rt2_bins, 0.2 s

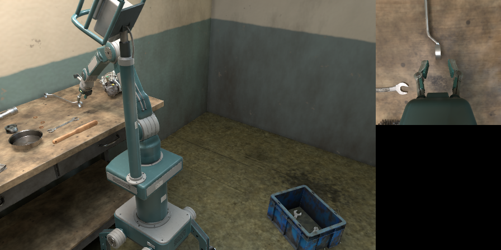R 587 -80 967, 53 -1 -85, -1 -100 1, 39. Base. Camera -893 938 1748, 50 -71 -49, -81 -58 1

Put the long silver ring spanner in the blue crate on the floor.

0 136 128 115 128 128 129 135 128 128 128
